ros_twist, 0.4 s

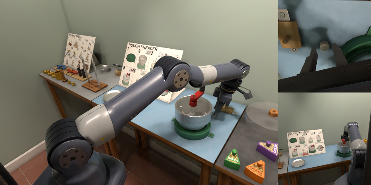R 544 -425 827, 2 24 -97, -100 9 0, 38. Base. Camera -202 -328 1390, 79 30 -53, 29 -95 -11

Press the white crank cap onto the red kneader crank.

twist: {linear: {x: -0.001, y: 0.014, z: -0.060}, angular: {x: 0.00, y: 0.01, z: 0.00}}
gripper: {position: 0.000}
cmd_vel: {linear: {x: 0.000, y: 0.000}, angular: {z: 0.000}}
